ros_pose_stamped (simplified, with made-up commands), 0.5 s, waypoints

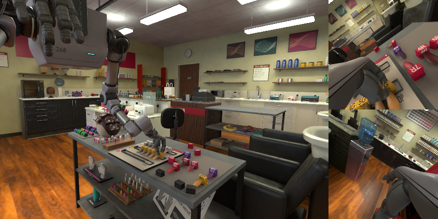R 541 -209 504, 6 12 -99, 100 3 7, 96, tips 15 -12 123, 26 105 124, 5 106 125, -16 106 122, -40 102 103. L 182 412 47, 5 3 -100, 1 -100 -3, 11, tips 15 -32 124, 21 -58 126, 5 -59 125, -12 -42 56, -28 -39 51. Base. Camera 891 -312 431, -68 72 -13, 73 69 1
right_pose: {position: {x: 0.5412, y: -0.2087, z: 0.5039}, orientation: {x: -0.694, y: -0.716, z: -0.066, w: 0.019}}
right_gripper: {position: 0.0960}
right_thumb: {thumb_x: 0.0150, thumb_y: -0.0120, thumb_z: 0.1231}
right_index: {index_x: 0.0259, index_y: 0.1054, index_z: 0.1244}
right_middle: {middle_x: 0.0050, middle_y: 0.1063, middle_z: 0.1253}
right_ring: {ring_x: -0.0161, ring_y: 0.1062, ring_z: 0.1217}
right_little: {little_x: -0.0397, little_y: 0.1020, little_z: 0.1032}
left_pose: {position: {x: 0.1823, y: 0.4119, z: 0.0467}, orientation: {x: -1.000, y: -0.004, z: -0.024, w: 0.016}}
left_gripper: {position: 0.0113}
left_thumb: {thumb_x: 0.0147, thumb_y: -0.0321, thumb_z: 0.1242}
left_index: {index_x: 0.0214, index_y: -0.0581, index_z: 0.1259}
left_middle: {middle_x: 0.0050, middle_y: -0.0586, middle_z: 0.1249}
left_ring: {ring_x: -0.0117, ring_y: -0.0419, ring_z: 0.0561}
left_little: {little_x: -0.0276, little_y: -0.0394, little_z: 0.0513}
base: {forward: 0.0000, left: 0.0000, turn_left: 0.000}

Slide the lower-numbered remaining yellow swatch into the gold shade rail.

right_pose: {position: {x: 0.5410, y: -0.2089, z: 0.5038}, orientation: {x: -0.694, y: -0.716, z: -0.066, w: 0.019}}
left_pose: {position: {x: 0.1547, y: 0.4113, z: 0.0455}, orientation: {x: -1.000, y: -0.005, z: -0.023, w: 0.015}}
left_gripper: {position: 0.0000}
left_thumb: {thumb_x: 0.0168, thumb_y: -0.0517, thumb_z: 0.1175}
left_index: {index_x: 0.0205, index_y: -0.0472, index_z: 0.1217}
left_middle: {middle_x: 0.0050, middle_y: -0.0508, middle_z: 0.1211}
left_ring: {ring_x: -0.0115, ring_y: -0.0415, ring_z: 0.0563}
left_little: {little_x: -0.0272, little_y: -0.0391, little_z: 0.0521}
